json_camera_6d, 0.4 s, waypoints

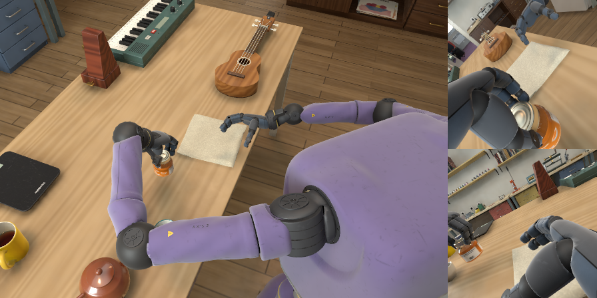R 37 -44 1172, -65 74 -18, -73 -54 42, 83, tips 17 -9 105, 26 90 106, 7 90 106. L -178 24 1074, -4 65 76, -50 65 -57, 42, tips 16 -11 106, 26 -68 107, 7 -68 107. Camera 962, 3 -64 -77
{"right": {"position": [0.037, -0.044, 1.172], "rotation": [-0.214, -0.401, -0.891, -0.728, -0.543, 0.419], "gripper": 0.083, "thumb": [0.017, -0.009, 0.105], "index": [0.026, 0.090, 0.106], "middle": [0.007, 0.090, 0.106]}, "left": {"position": [-0.178, 0.024, 1.074], "rotation": [0.867, 0.400, -0.297, -0.497, 0.651, -0.574], "gripper": 0.042, "thumb": [0.016, -0.011, 0.106], "index": [0.026, -0.068, 0.107], "middle": [0.007, -0.068, 0.107]}}

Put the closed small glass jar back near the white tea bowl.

{"right": {"position": [0.037, -0.044, 1.172], "rotation": [-0.214, -0.401, -0.890, -0.728, -0.542, 0.420], "gripper": 0.083, "thumb": [0.017, -0.009, 0.105], "index": [0.026, 0.091, 0.106], "middle": [0.007, 0.091, 0.107]}, "left": {"position": [-0.273, 0.041, 1.052], "rotation": [0.996, 0.088, -0.025, -0.083, 0.757, -0.648], "gripper": 0.028, "thumb": [0.017, -0.045, 0.095], "index": [0.026, -0.044, 0.099], "middle": [0.007, -0.055, 0.104]}}
